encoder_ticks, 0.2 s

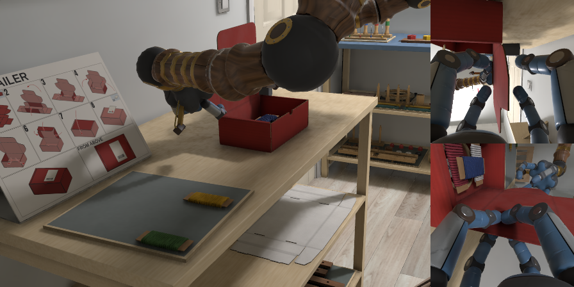R joints 69 48 -105 85 125 -60 -52, 606 -113 137, 1 95 -31, 71 21 67, 8, tips 0 -14 175, 13 -3 172, -2 13 174, -13 1 175. L joints 76 47 -103 95 108 -57 -124, 610 133 150, 11 -89 -44, 65 40 -65, 64, tips 0 42 179, 42 0 178, 0 -42 179, -42 0 178. Torso joints 503. Base. Camera -83 1254 485, 49 -81 -33, -86 -51 -5
2835,2597,859,3015,3474,1367,1461,8,0,-14,175,13,-3,172,-2,13,174,-13,1,175,2909,2580,880,3128,3278,1394,639,64,0,42,179,42,0,178,0,-42,179,-42,0,178,503,0,0,2048

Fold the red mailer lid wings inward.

2834,2597,859,3014,3474,1367,1462,0,-2,2,165,3,13,165,0,-5,163,6,-12,161,2945,2650,813,3248,3130,1511,864,64,0,42,179,42,0,178,0,-42,179,-42,0,178,504,0,0,2048
